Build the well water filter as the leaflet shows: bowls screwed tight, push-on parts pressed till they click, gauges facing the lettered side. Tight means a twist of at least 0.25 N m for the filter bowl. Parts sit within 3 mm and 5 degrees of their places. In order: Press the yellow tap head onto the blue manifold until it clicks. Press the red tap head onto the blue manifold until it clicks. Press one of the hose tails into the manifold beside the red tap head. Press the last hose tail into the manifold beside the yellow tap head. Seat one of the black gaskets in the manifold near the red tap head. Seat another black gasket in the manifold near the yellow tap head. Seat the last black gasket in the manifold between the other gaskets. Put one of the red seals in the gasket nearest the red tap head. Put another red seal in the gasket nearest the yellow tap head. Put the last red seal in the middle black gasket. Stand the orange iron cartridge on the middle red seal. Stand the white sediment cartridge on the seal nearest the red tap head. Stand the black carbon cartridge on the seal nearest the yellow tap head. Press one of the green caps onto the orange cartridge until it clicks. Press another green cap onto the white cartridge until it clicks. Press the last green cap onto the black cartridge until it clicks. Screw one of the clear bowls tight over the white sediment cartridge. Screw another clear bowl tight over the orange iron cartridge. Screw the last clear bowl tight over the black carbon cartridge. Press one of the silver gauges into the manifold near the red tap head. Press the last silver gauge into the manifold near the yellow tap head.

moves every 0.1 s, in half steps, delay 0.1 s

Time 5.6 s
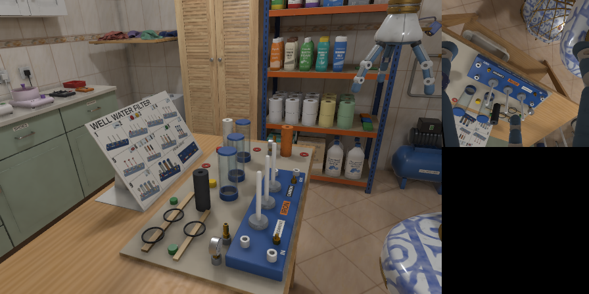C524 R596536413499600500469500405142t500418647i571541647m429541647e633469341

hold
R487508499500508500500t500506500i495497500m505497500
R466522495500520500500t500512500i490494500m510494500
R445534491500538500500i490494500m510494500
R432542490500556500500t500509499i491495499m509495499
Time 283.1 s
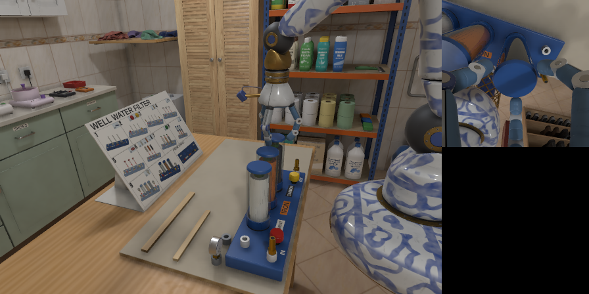C524 R534572427500600500538500593063t500460647i534519646m466520647e590468386

R500500500498390500500
R500500500498390502500
R500500500498390502500
R500500500500390500500
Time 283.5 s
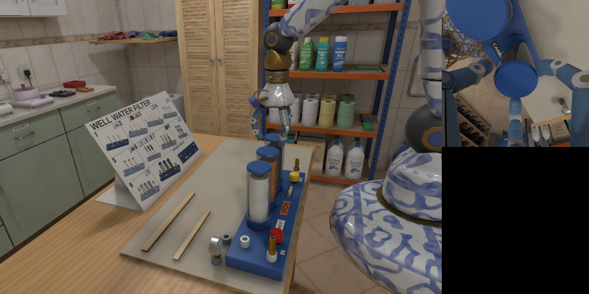C524 R534572427500600499457500590063t500460647i534519646m466520647e590468386

R498500500500390500500
R500498500500392500500
R500498500500392500500
R500500500500390500500
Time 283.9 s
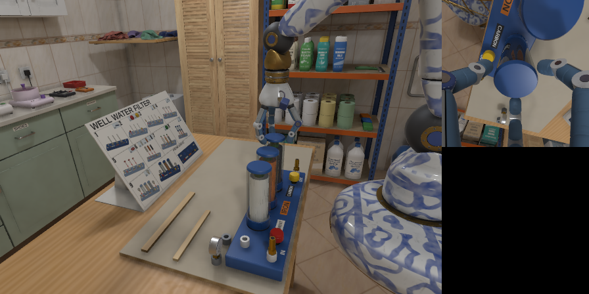C524 R534572427500600500404500529063t500460647i534519646m466520647e590468386

R500500500500390500500
R500500500498390500500
R500500500498390500500
R500500500500392500500
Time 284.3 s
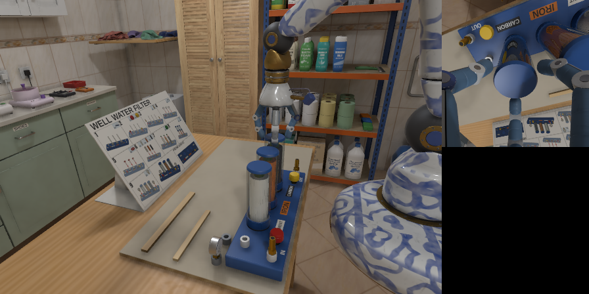C524 R534572427500600500415500448063t500460647i534519646m466520647e590468387

R500500500500392500500
R500500500500390502500
R500500500500390502500
R500500500500392500500
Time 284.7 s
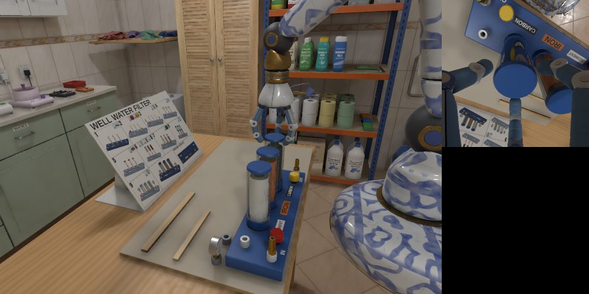C524 R534572427500600500481500402063t500460647i534519646m466520647e591468387

R500504500500394500500t500503500i498499500m502499500
R500506500500408500500t500505500i496498500m504498500
R500504500500434500500t500505500
R500502500500488500500t500505500i496498500m504497500
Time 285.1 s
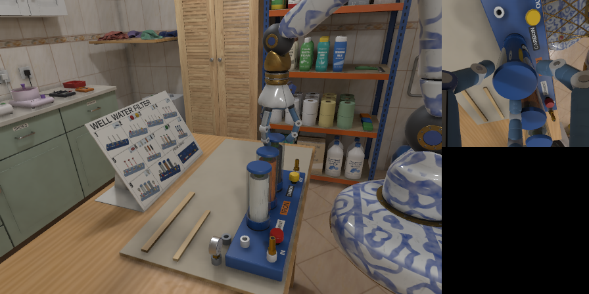C524 R534573427500600500546500411056t500464647i531518646m469518647e590469387

R500502500500544500500t500501500i496498500m504497500
R502500500500582500500t500502500i498499500m502499500
R502500500500602500500t500506498i492496498m507496498
R500502500500608500500t500511497i487494496m512493496
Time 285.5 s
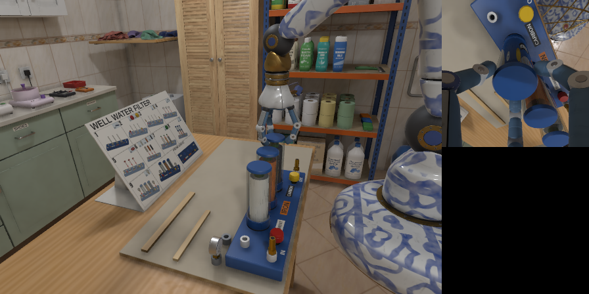C524 R534573427500600500485500401053t500466647i530516647m470518647e590469387

R500500500500608500500t500512496i486493495m514491495
R500500500500610498500
R500500500500610498500i486493495
R500500500502610500500m514492495
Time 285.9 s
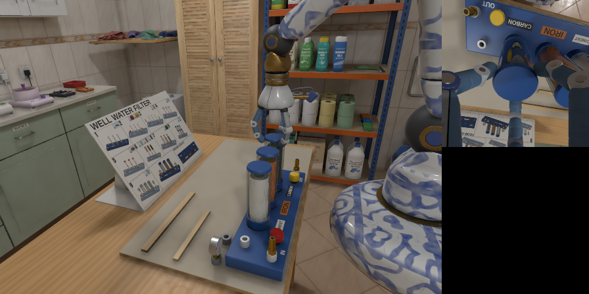C524 R534573427500600500423500436051t500467646i529516646m471517646e590469387

R500500500502610500500t500510497
R500500500500610500500
R500500500500610498500
R500500500500610498500
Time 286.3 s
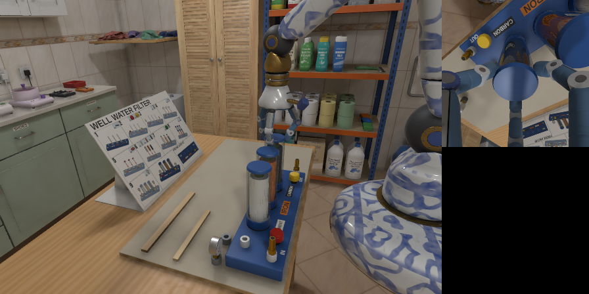C524 R534573427501600500403501524051t500467646i529516646m471517646e590469386

R500500500500610500500
R500500500500610500500
R500500500500610500500i486494495m513491495
R500500500502610500500
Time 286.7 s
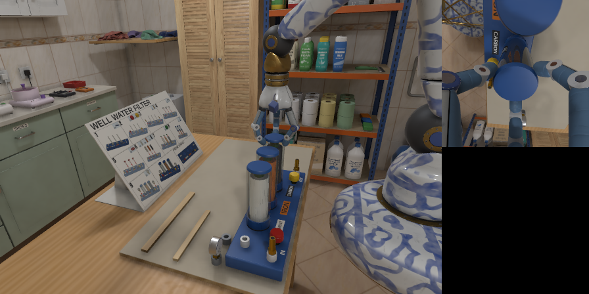C524 R534573427500600500444500583051t500467646i529516646m471517646e589469386

R502500502502610498500
R502500500500610498500
R502500500500610500500
R502500500500610500500
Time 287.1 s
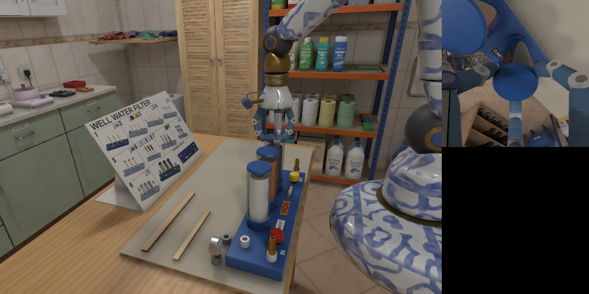C524 R534574427500600500524500597051t500467646i529516646m471517646e589469386

R502500500500610500500
R502500500500610500500i485495496
R502500500500610498500
R502500500500610498500
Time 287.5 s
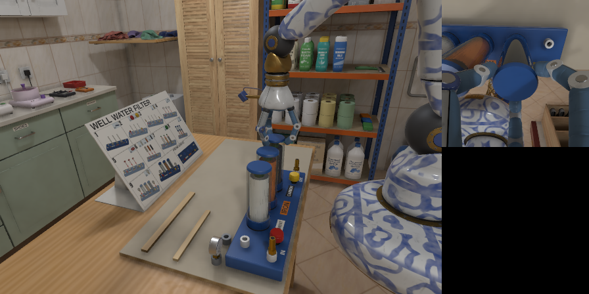C524 R534574427500600499593500538051t500467646i529517646m471517646e589469385

R502500500502606500500
R502500500502592500500e505500503
R500500500500570498500
R500498500500540500500
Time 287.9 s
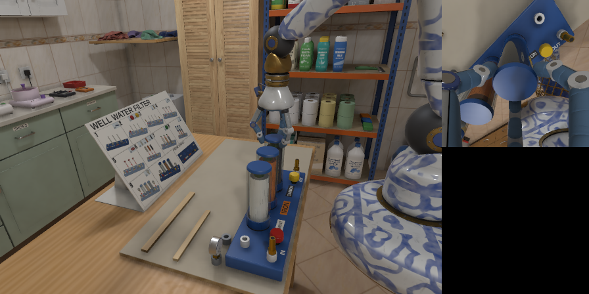C524 R534574427500600500598500481051t500467646i529517646m470516646e589469386

hold
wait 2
Rt500505499i493497498m507496498
R502496500t500499500i500499500m501500500
Ri501500500m499500500
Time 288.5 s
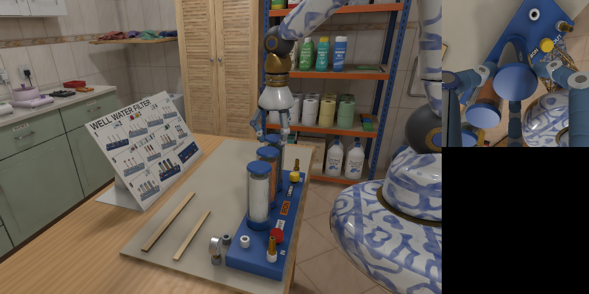C524 R534574427499600500597501475053t500466647i529517646m470517646e589469386

R500496500500496500500t500499500i501501500m499501500
R500496500500472500500t500499500i501502500m498501500
R500498500498442500500t500498500i502502500m498502500
R500496500498416500500t500497500i503502500m498502500
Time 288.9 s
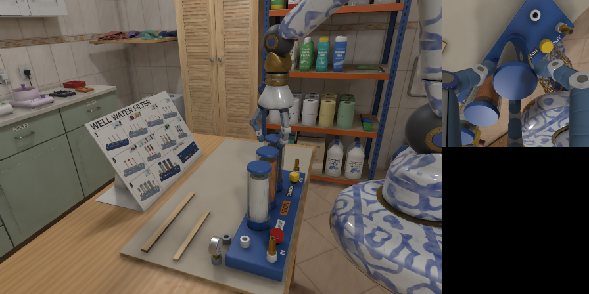C524 R534573427499600500600501497057t500463647i531518646m467518647e589469386

R500496500500398500500t500497500i502501500m499501500
R500496500500388500500i502501500
R500498500500388500500
R500500500500388500500m499501500
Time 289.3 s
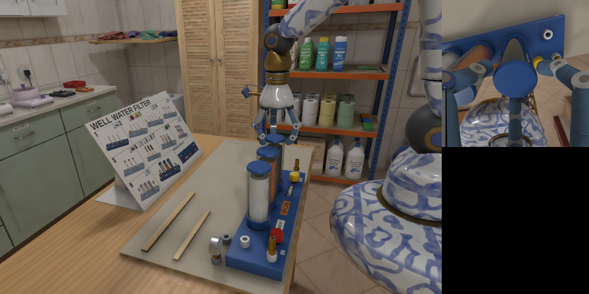C524 R534572427500600500571500570062t500461647i533520646m466519647e590468386

R500500500498388500500i501500500
R500500500498388500500
R500500500498388500500
R500500500500388500500
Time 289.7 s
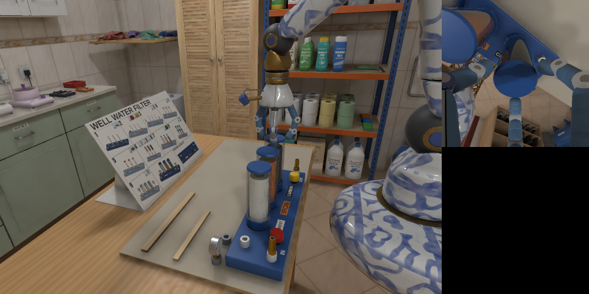C524 R534572427500600500504500600063t500461647i534520646m466520647e590469386

R500500500500388502500
R500498500498388500500
R500498500498388500500
R498500500500390500500
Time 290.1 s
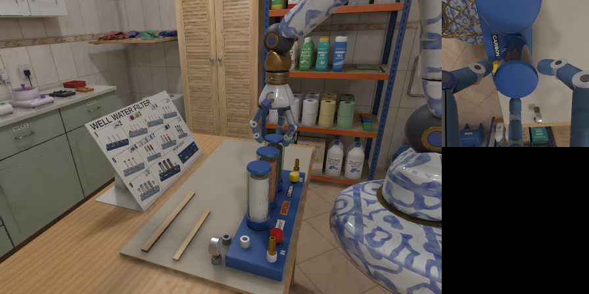C524 R534572427500600500421500561063t500461647i534520646m466520647e590469386

R500500500500388500500
R500500500498388500500
R500500500498388500500
R500500500500388500500
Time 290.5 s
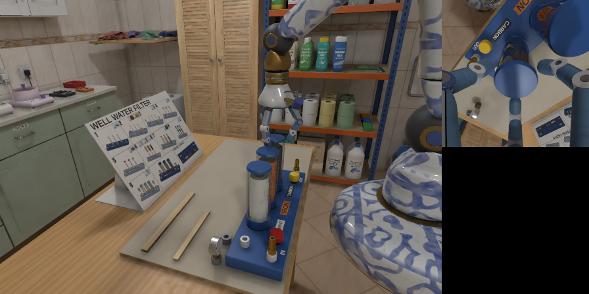C524 R534572427500600500400500491063t500461647i534520646m466520647e590469387

R500500500500388502500
R500500500500388502500
R500498500500388500500
R500498500500388500500
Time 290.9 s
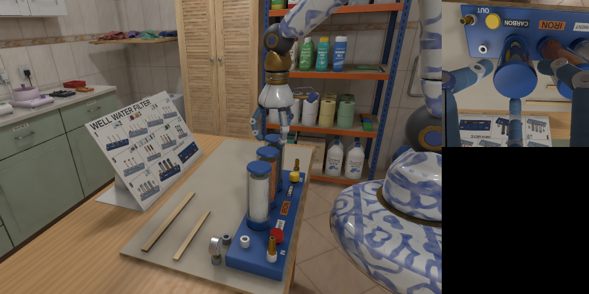C524 R534572427500600500441500419063t500461647i534520646m466520647e591469387

R500500500500388500500
R500502500500388500500
R500504500500392500500t500503500i498499500m502499500
R500506500498408500500t500505500i496498500m504498500
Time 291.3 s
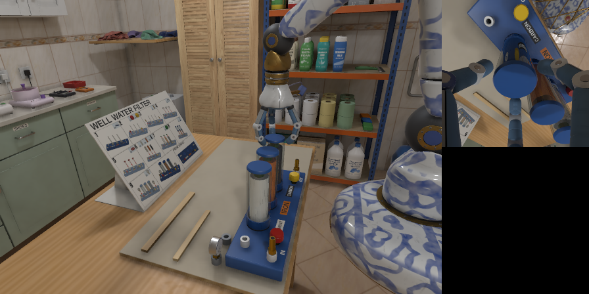C524 R534573427500600500522500402063t500461647i534520646m466520647e591469387

R502506500498432500500t500505500
R500502500500488502500t500505500i496498500m504497500
R500500500500542500500t500501500i496498500m504497500
R502500500500580500500i499500500m501500500
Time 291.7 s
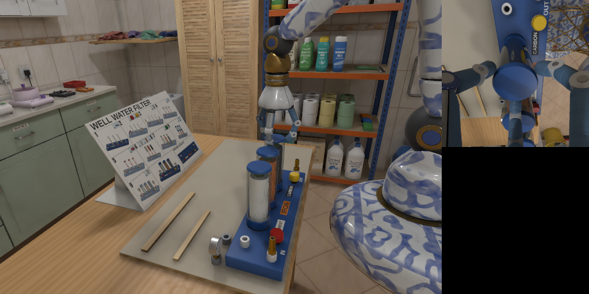C524 R534574427500600500544500410054t500465647i531517647m470517647e590469388

R502502500502602500500t500505498i494497498m505497498
R500500500502610498500t500510497i489494496m510494496
R500500500500610498500t500513496i486492495m514491495
R500500500500610500500i486493496
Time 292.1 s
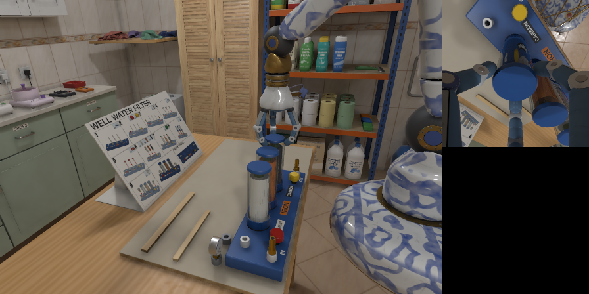C524 R534574427500600500476500403052t500466646i530516646m471518646e590469387

R500500500500610500500t500511497m513491496
R500500500500610500500
R500500500500610500500
R500500500500610498500
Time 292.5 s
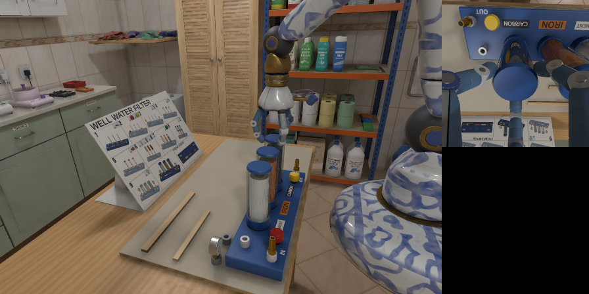C524 R534574427500600500407500462051t500467646i529516646m471518646e590469387

R500500500500610498500
R500500502502610500500
R500500502502610500500
R500500502500610500500
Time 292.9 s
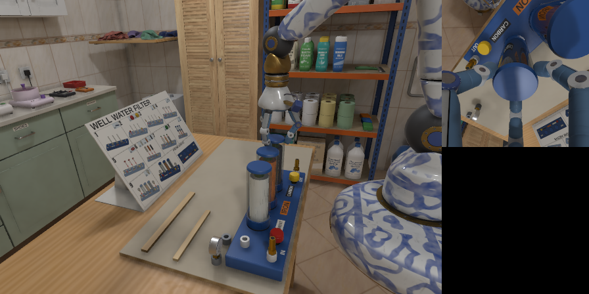C524 R534574427500600500406500534051t500467646i529516646m471518646e589469387

R500500500500608500500
R502500500500608498500
R502500500500610498500i485494495m512490496
R502500502500612500500
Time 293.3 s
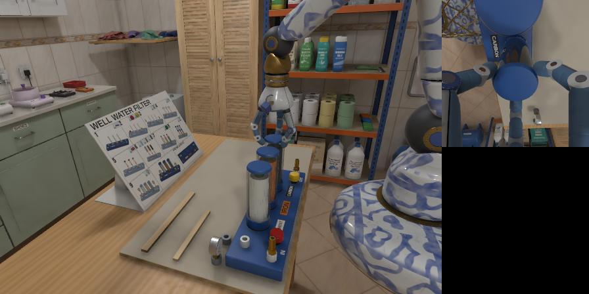C524 R534574427500600500461500592051t500467646i530516646m471518646e589469386

R502500502502610500500
R502500500502610498500
R502500500500608498500
R502500500500610500500
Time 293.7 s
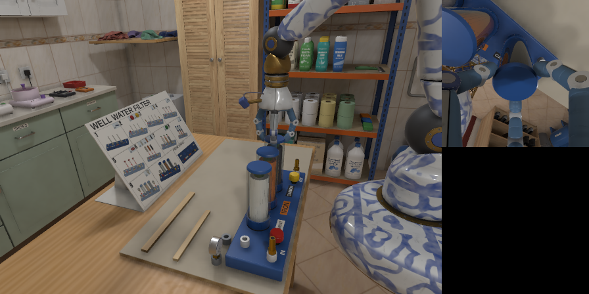C524 R534574427500600500542500591051t500467646i529517646m471517646e588469386

R502500500500610500500
R502500500500610500500
R502500500502606500500
R502500500502592500500i484497496m509488496
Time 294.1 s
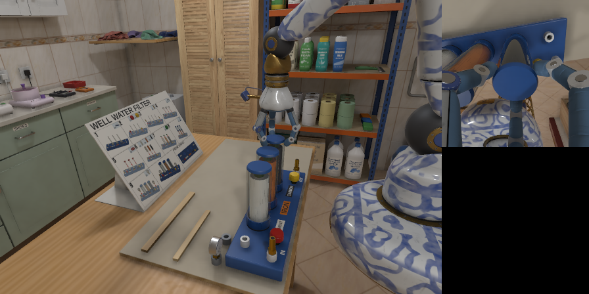C524 R534574427499600500595501530051t500466646i530514646m473520646e588469385

R500500500500572500500i484500496m506483496
R500500500500542500500i482504496m504480496
R502500500500516498500
Ri481507496m507481495
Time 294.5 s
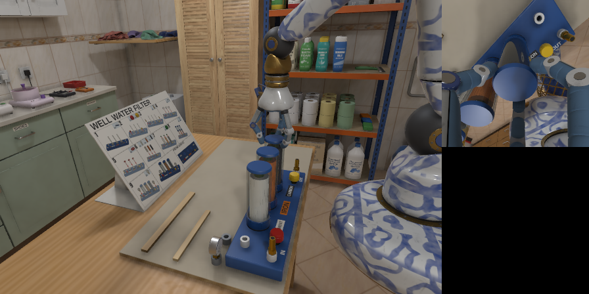C524 R534574428499600500599501488051t500467646i531510646m473521646e588469385

hold
R500500498500504500500t500513496i484499495m509482494
R500500498500518500500t500514496i484497495m510482494
R500500498500530500500
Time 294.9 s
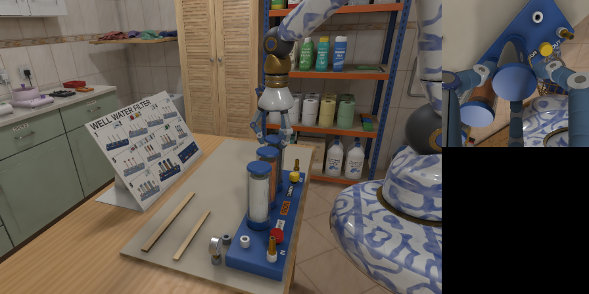C524 R534574427500600500599500483051t500466646i528516646m472518646e588469385

R500500500500536500500i482498495m510481494
R500500500500536500500
R500500500500524500500
R502500500i479502494
